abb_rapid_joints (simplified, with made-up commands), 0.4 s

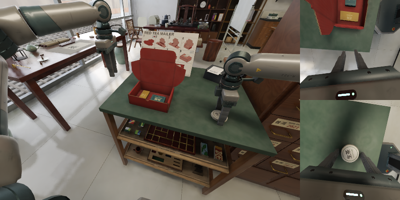R joints 109 39 -107 108 -80 89 -17, 574 -231 14, -1 -14 -99, -99 12 0, 89. L joints 120 45 -107 86 110 -96 -44, 641 333 147, -1 0 -100, -99 -13 1, 36. Torso joints 518. Base. Head 13 41. Camera 138 19 432, 74 17 -65, 22 -98 0
T_ROB_R: MoveAbsJ [108.8,39.1,-107.0,107.9,-80.3,88.7,-17.4], v10, fine, tool0;
T_ROB_R: g_MoveTo 88.5;
T_ROB_L: MoveAbsJ [119.5,44.8,-107.4,86.1,110.2,-95.5,-43.6], v10, fine, tool0;
T_ROB_L: g_MoveTo 35.9;
Set_torso [517.8];
Set_base [0.0,0.0,0.0];
Set_head [12.6,40.5];

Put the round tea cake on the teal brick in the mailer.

T_ROB_R: MoveAbsJ [108.8,39.0,-107.0,107.7,-80.2,88.9,-17.5], v10, fine, tool0;
T_ROB_R: g_MoveTo 83.8;
Set_head [12.7,40.6];
